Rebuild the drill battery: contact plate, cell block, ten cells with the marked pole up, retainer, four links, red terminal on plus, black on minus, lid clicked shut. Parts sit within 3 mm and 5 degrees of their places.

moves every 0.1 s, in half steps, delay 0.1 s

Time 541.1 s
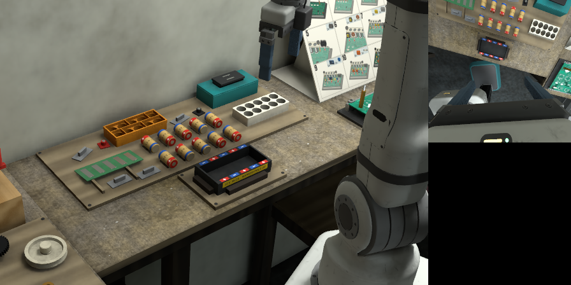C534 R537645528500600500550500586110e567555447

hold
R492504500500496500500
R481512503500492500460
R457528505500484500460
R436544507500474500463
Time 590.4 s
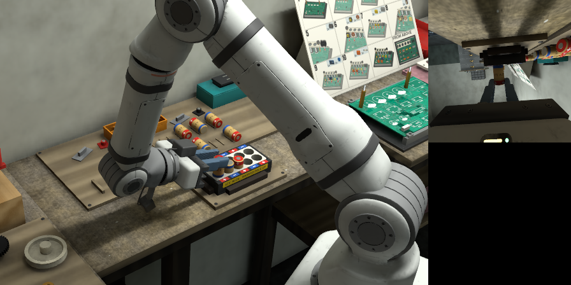C534 R514693521575526560437500578021e499591472

R500510500
R500510500
R502510501
R500510500
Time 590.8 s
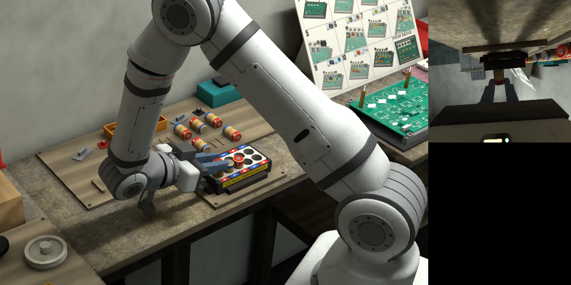C534 R514696521575526560437500578021e498593473

R500510500
R500510500
R502510501
R500508500500500500510
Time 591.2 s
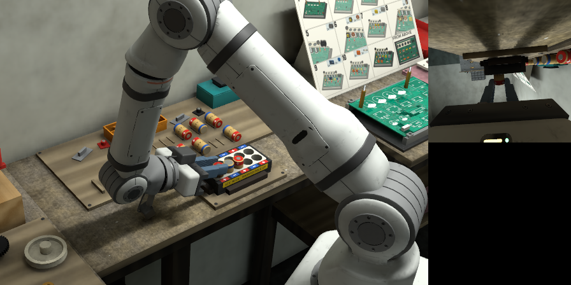C534 R514698521575526560437500578021e497595474

R501504498500500500507
hold
hold
hold
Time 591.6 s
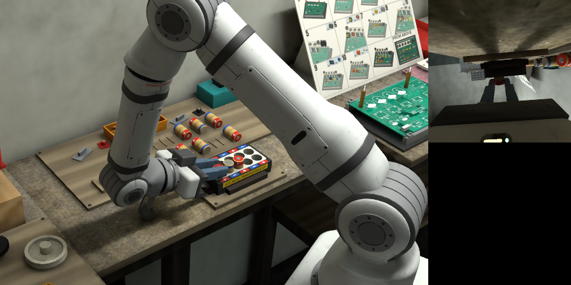C534 R514699521575526561437500578021e496596474

hold
hold
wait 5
R500492500
R499486502499500502500
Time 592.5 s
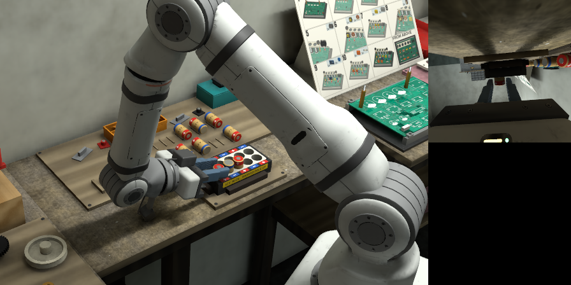C534 R514699521575526560437500578028e496596474

R501478504499504510500
R500476506497508518504
R499478510495514532500
R498484516494522544500
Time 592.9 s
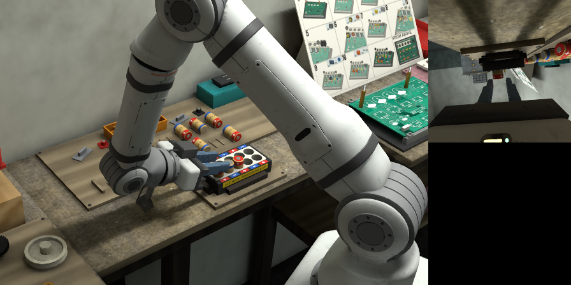C534 R514695522575532558440497580030e500590473

R497490520493526554500
R493496523493528560500
R493498523495530563500
R493500525495532563500
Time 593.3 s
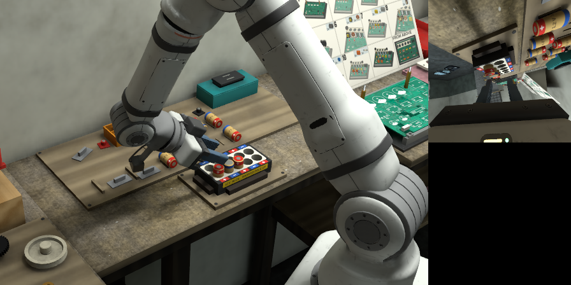C534 R513693525567560543459482589032e514579475

R492502527497532563500
R490502526499534562500
R490502528501534563500
R489502530504534561500
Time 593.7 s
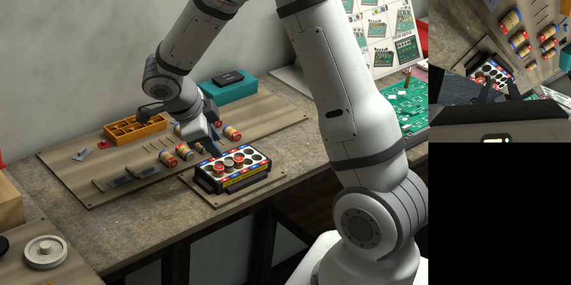C534 R511694530542586529492472596032e530570476

R491504533508536560500
R490506535510538559500
R490508535513538558500
R490510537513538556500
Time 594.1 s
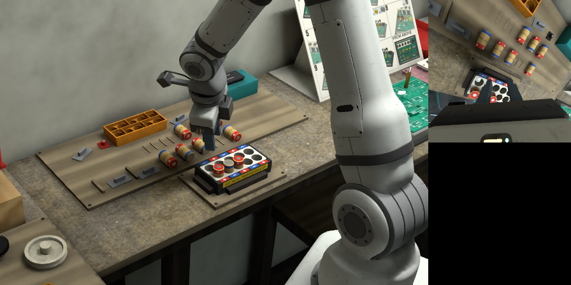C534 R509695537508596526529472592032e541566476

R491510531512532547500
R492508523508526538500
R495508519506524531500
R494508521506524531500
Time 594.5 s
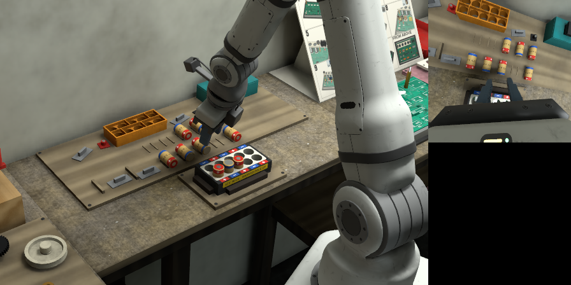C534 R507697543483592535558481579032e545566479

R493510523504524537500
R493508523504522537500
R496506515502518530500
R499504510501512517500
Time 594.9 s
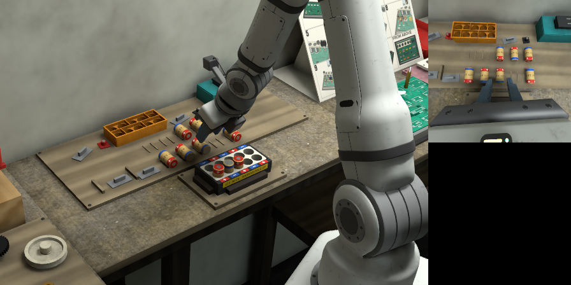C534 R505698548468585542574495567032e546568484

R499500504500506508500
hold
hold
R500500500
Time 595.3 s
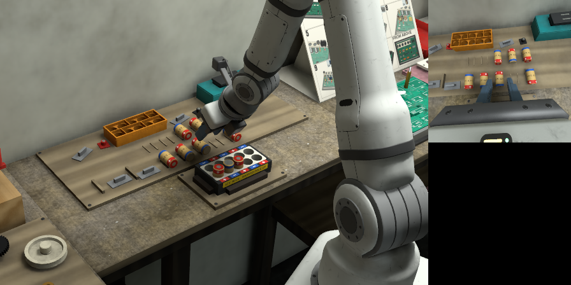C534 R505699549463582544578501563032e546569485

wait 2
R500512500
R499526498
R499540498501500498500
R499546498
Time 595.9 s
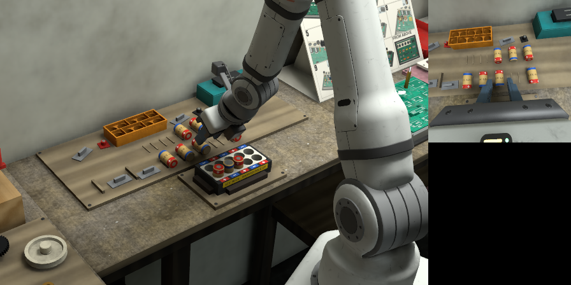C534 R505702549464582544578501563032e545570487

R501538498
R501524498
hold
hold
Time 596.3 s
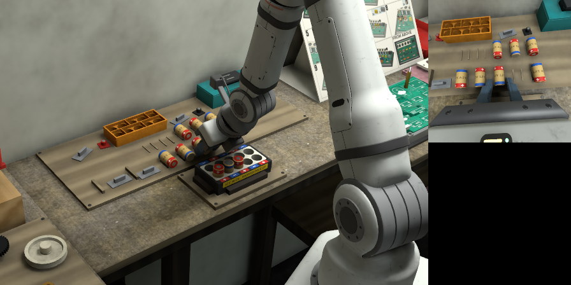C534 R505709549464582545578500563032e542574493

R500500500
R502500501500500500479
hold
R500500500
hold
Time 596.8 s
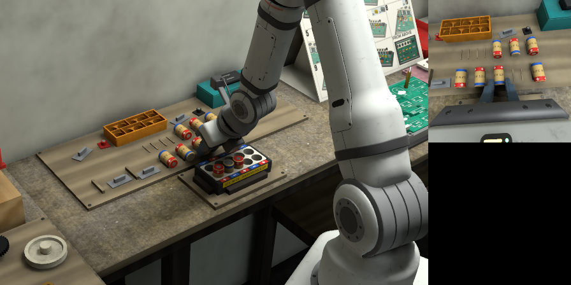C534 R505709549464582545578500563022e542575493

hold
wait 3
R500492500
R500484500
R499472496497498495500
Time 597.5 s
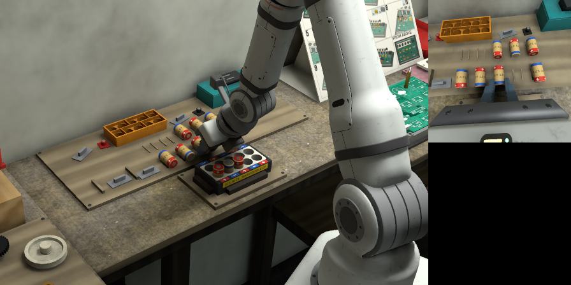C534 R505709549464582545578500563021e542574493

R498464491493498488500
R500458484488500476500
R503456476483500466500
R505458468475502456500
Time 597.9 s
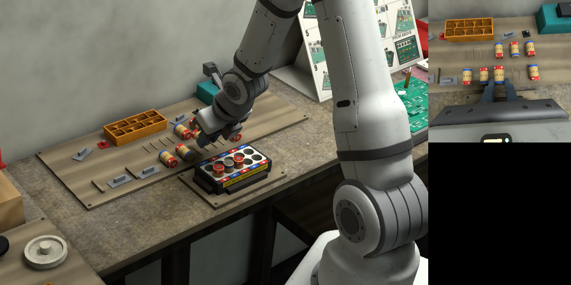C534 R505701546474588539577494563021e544570486

R507462467471504448500
R510466465468506445500
R508470463461506447500
R509474461453508452500
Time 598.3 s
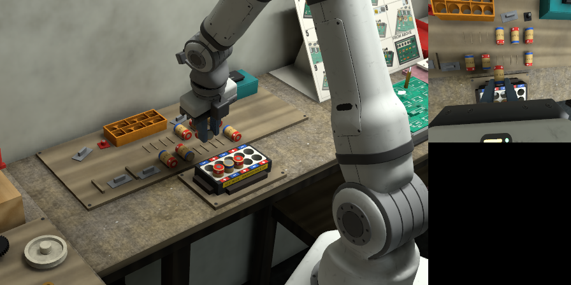C534 R507693539509598519574480564021e541567479

R505478460447510454500
R505482462443512459500
R504486464439514464500
R505490466438514468500
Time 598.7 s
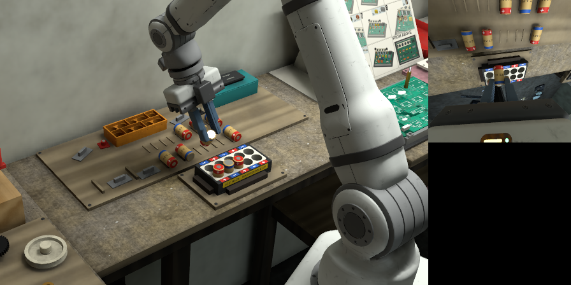C534 R508688531539590482573482566021e532574486

R504494470437512472500
R503502476444512478500
R503512482455510483500
R503520488470506489500
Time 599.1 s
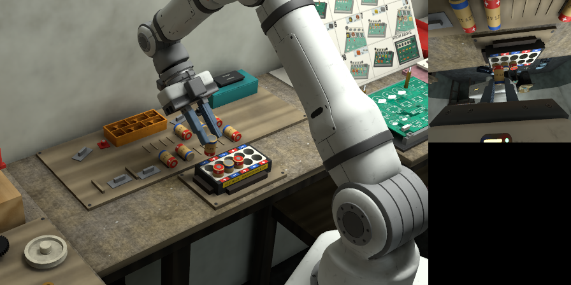C534 R508687526550567445576496564021e524589500

R502524492483504495500
R501520496492502498500
R501516498
hold
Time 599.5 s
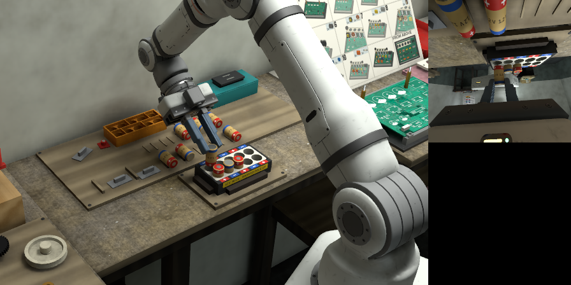C534 R509692524551558436578500563021e521597506

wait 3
R500500500
hold
hold
R500500500
R499502498
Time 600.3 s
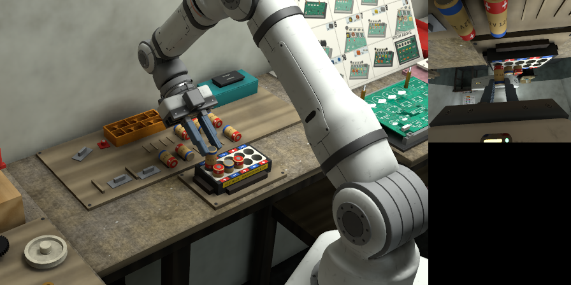C534 R509692524551558437578500563021e521598506

R499506498
R499508498
R500510500
R500510500
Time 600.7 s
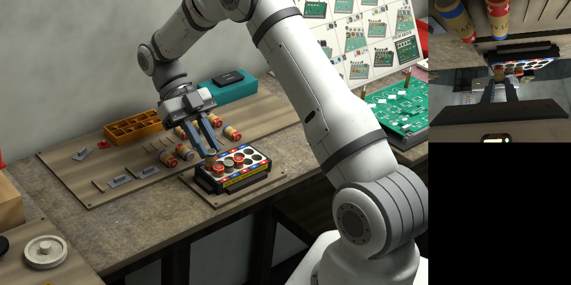C534 R508694524551558437578500563021e520598506

R502510501
R500510500
R500510500
R500510500
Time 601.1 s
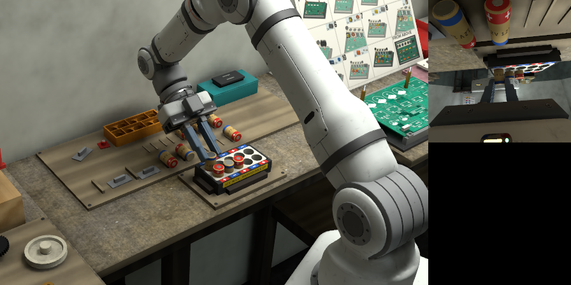C534 R508696524551558437578500563021e520600507

R500510500
R500510500
R500510500
R500510500
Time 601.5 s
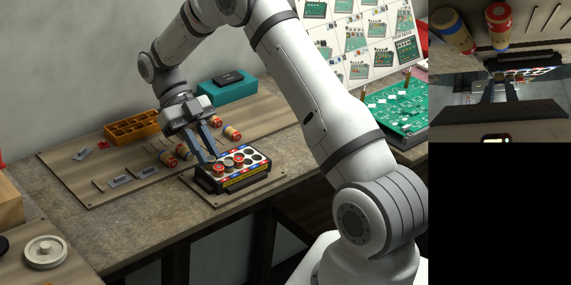C534 R508698524551558437578500563021e519601508

R502506501501500498510
R500502500501500498507
hold
R501500498
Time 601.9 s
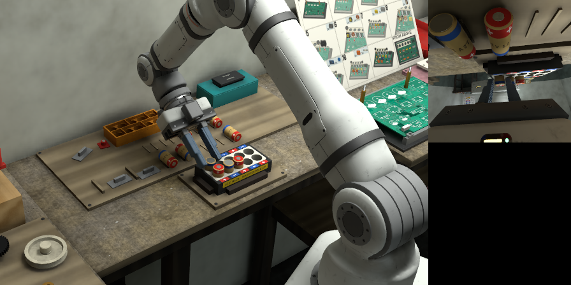C534 R508700524552557437578499563028e519602508

hold
hold
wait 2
R500492500
R499484502501500502500
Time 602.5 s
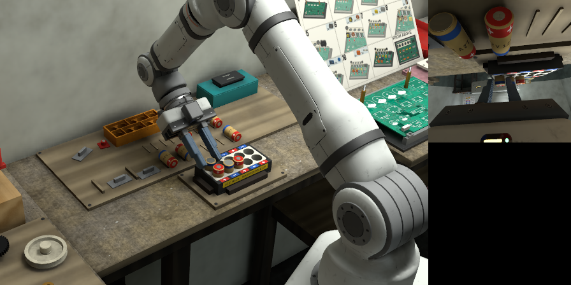C534 R508700524552557437578499563028e519602508

R499478504509498507500
R498476508520498512504
R493480510534496518500
R489486516547494526500
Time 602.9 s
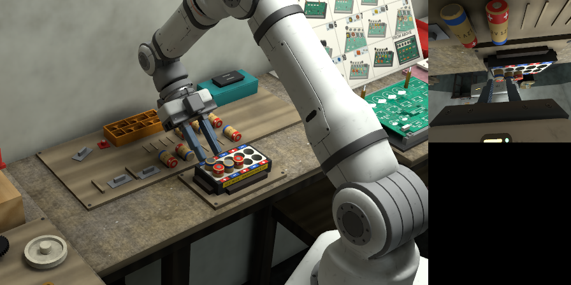C534 R508695525549566443577498563028e521596505

R486492521555494534500
R484498527558494539500
R483502531559494542500
R481504530560494544500
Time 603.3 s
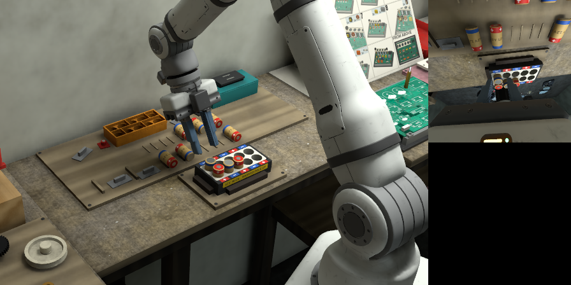C534 R505695530531592476576491565032e529580492

R479506531557494547500
R476508533554494551500
R476512535550496551500
R475512530544498550500
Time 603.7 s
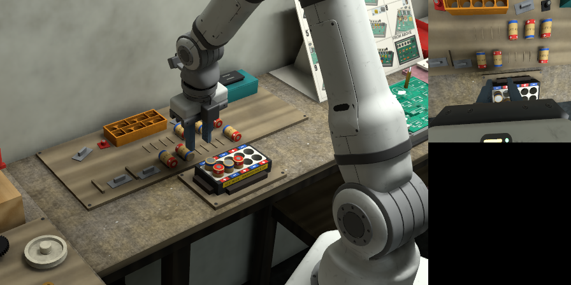C534 R501696536497599515576492564032e538569480

R481508522533500538500
R493504519523500523500
R496502515516500517500
R493502510512500516500
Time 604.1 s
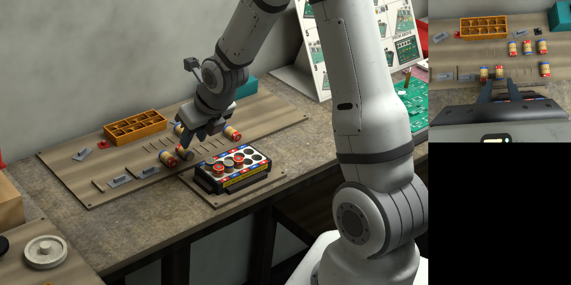C534 R498698540476591534577497563032e542567479

R492504506510500515500
R494504507510500515500
R496504507511500513500
hold
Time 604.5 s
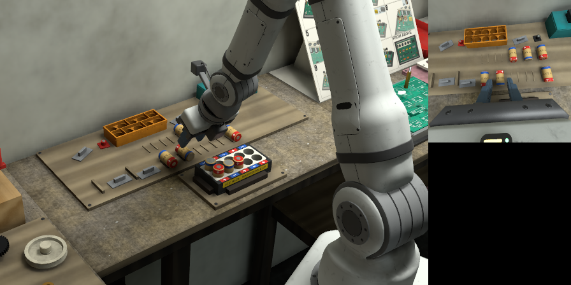C534 R497699542465583543578500563032e542568481

R499500502
hold
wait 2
R500510500
R502524499
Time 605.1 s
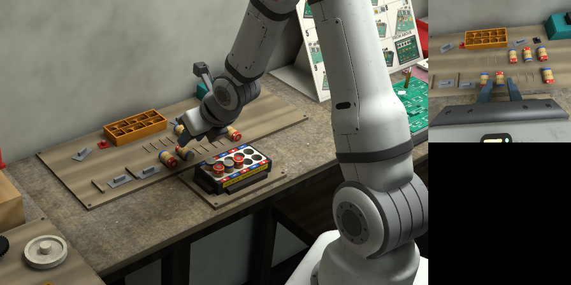C534 R496699542464582544578500563032e541568482

R502540499500502500500
R503548497
R501538498
R500522500
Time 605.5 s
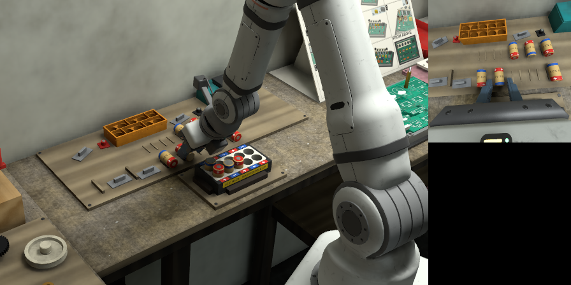C534 R497707542464582544578500562032e538572487

R500508500
hold
hold
R500500500500500500479
hold
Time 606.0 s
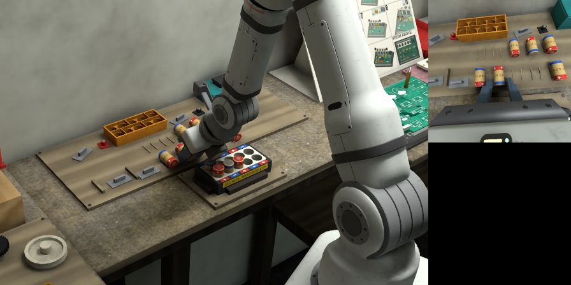C534 R497709542464582545578500562032e536574489

hold
hold
hold
hold
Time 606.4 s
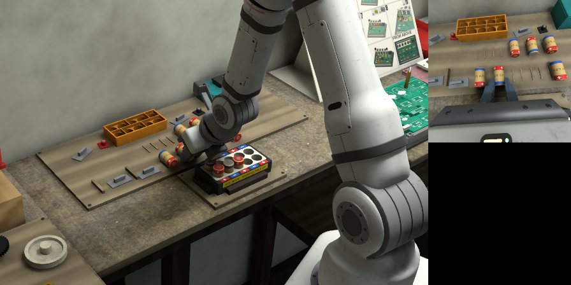C534 R497709542464582545578500562021e536574489

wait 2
R500492500
R502484499
R505472497497500495500
R507464498493500490500
R512458495485498481500
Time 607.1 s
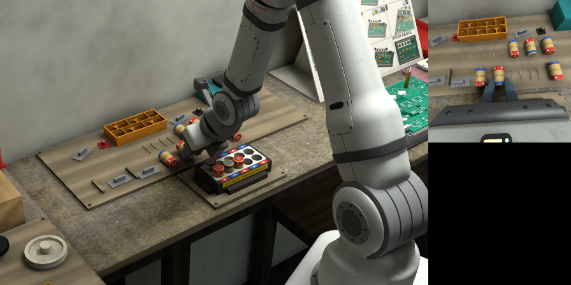C534 R497706542465583544578500562021e538572487

R521458493479498471500
R530458490471500463500
R533462486464500459500
R535466485457502455500
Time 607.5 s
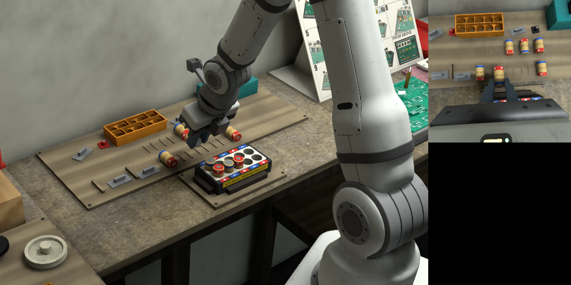C534 R501698540481593531577494563021e542567479

R535470485453502453500
R533474484450504455500
R534478483448504456500
R533482484444506457500
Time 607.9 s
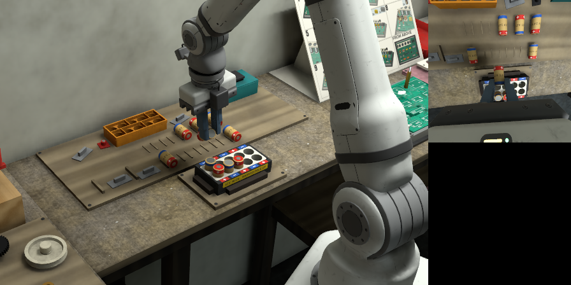C534 R508691537513599500575490565021e540569483

R532486484441506458500
R529490485442506461500
R527494487444506463500
R522502489450508469500
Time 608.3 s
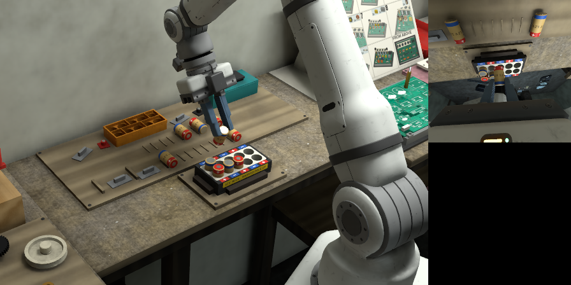C534 R515687534540583462576494565021e532581496

R517512492459506476500
R510520494473504484500
R505524495484502491500
R503520497
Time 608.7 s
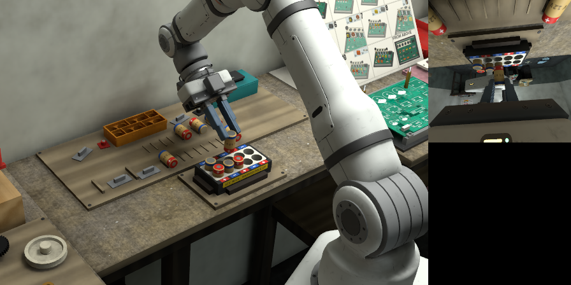C534 R518689533551561439578499563021e527595508

R502516499
hold
hold
hold
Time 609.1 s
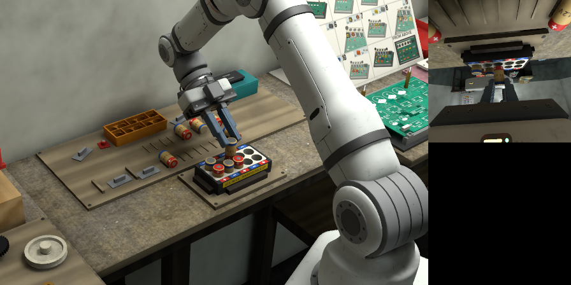C534 R518692532551558437578500563021e526598510

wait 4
R500502500
R500504500499500498500
R500508500
R499510502
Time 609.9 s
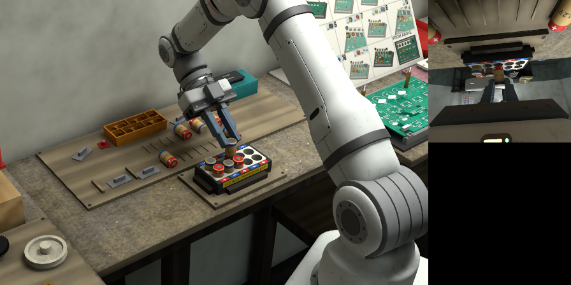C534 R518693532551558436578500563021e526599510

R500510500
R500510500
R500510500
R500510500
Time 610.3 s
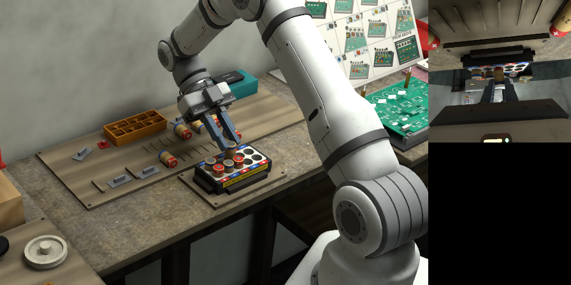C534 R518695532552557436578499563021e525600511

R500510500
R501510498
R500510500
R502510501
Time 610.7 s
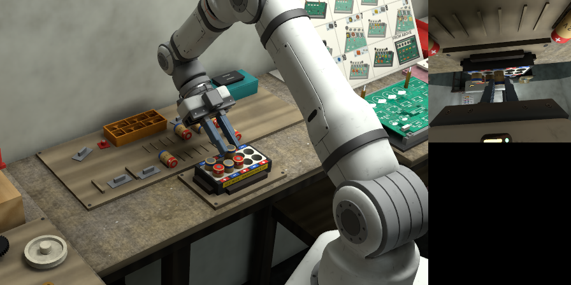C534 R518697533552557436578499563021e525602512

R502510501
R501510498
R500508500500500500510
R500504500500500500507
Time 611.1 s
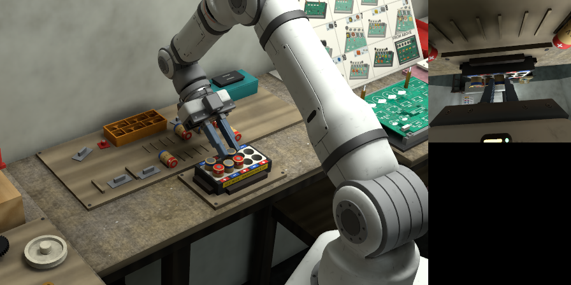C534 R518699532552557436578499563021e524603513

hold
hold
R500498500
hold
hold
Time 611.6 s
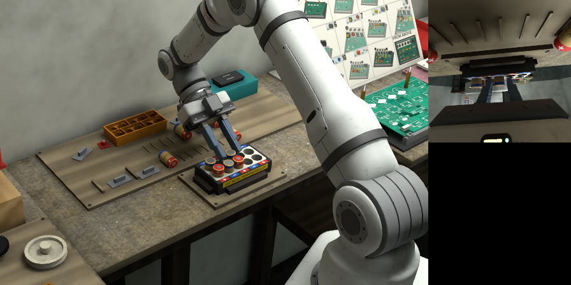C534 R518700533552557436578499563031e524603513

hold
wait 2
R500492500
R498484499501500502500
R494478500508500508500
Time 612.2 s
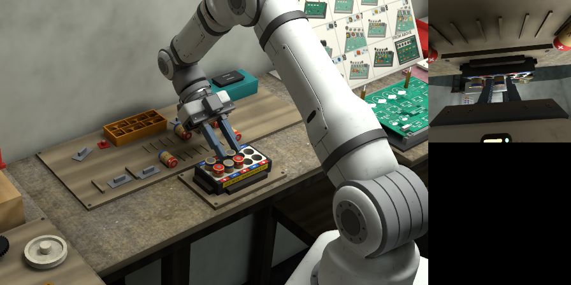C534 R518699533552557436578499563028e524603513

R490476499517500515504
R481476501530500527500
R473482501540500536500
R464490502548500543500
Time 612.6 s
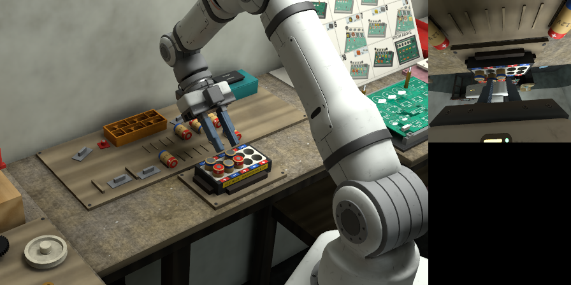C534 R516695533545569444578501563032e528593507

R457498505553500548500
R455500506557502549500
R453502505557504549500
R450506507558502545500
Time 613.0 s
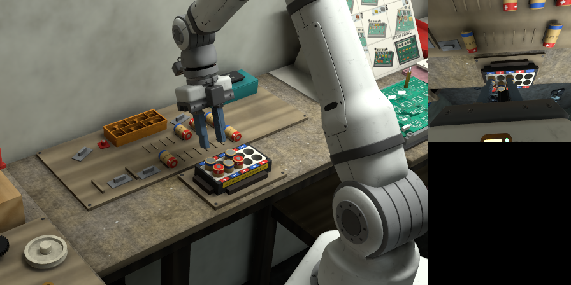C534 R508694533517595474577503563032e536576491

R448508508558502543500
R446512508557502541500
R448512508555502540500
R453512505548502534500
